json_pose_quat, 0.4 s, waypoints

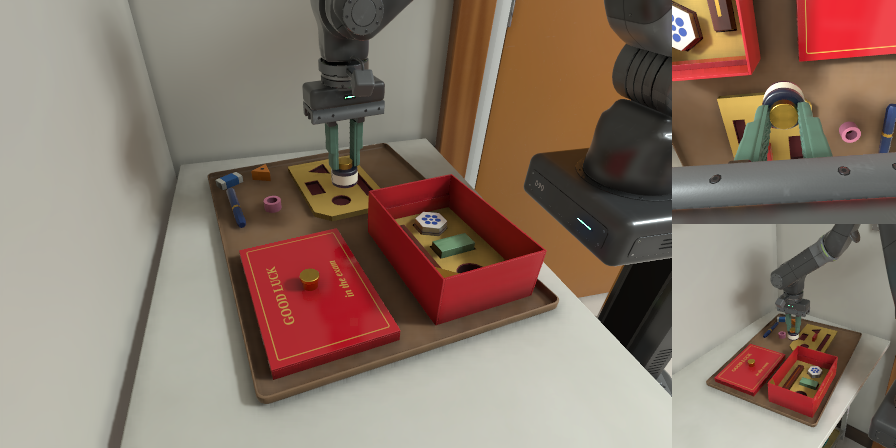R 555 -49 137, 0 0 -100, 99 17 0, 25. Base. Camera 670 538 433, -14 -81 -58, -98 18 -2
{"arm": {"position": [0.555, -0.049, 0.137], "rotation": [0.001, 0.645, 0.764, -0.001], "gripper": 0.025}, "base": [0.000, 0.000, 0.000]}

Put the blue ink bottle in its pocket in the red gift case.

{"arm": {"position": [0.458, 0.066, 0.141], "rotation": [-0.001, 0.645, 0.764, -0.001], "gripper": 0.016}}
